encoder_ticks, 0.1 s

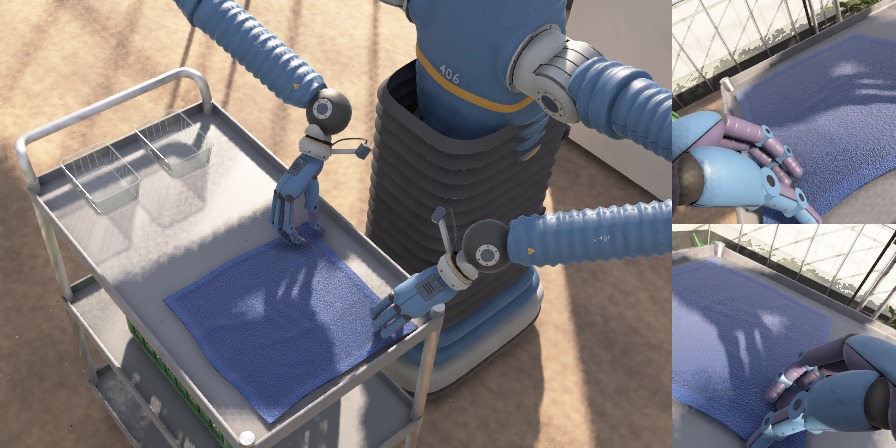R joints 113 26 -105 128 49 -70 123, 588 112 873, 6 37 -93, 100 -4 5, 33, tips 14 18 144, 23 65 142, 6 66 142, -10 66 137. L joints -13 107 13 131 69 -33 69, 591 349 873, 4 -37 -93, -100 1 -4, 33, tips 15 -17 144, 23 -65 142, 6 -65 142, -10 -66 137. Torso joints 237. Camera 1299 976 2099, -46 -51 -73, -77 64 4
3335,2343,851,3500,2600,1250,3452,33,14,18,144,23,65,142,6,66,142,-10,66,137,1895,3266,2198,3543,2837,1676,2836,33,15,-17,144,23,-65,142,6,-65,142,-10,-66,137,237

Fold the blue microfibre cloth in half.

3327,2343,849,3501,2590,1248,3456,33,15,17,144,23,66,142,6,66,142,-10,66,137,1884,3262,2201,3545,2815,1679,2848,33,15,-17,144,23,-66,142,6,-66,142,-10,-66,137,237
